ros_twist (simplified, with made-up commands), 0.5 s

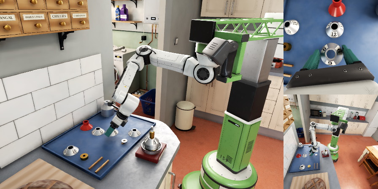R 794 -215 59, 38 -39 -84, -71 -70 0, 73. Base. Camera 1120 692 689, -46 -79 -40, -87 50 1

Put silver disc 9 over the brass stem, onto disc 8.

twist: {linear: {x: -0.096, y: 0.151, z: 0.149}, angular: {x: 0.00, y: -0.01, z: -0.04}}
gripper: {position: 0.067}
cmd_vel: {linear: {x: 0.000, y: 0.000}, angular: {z: 0.000}}
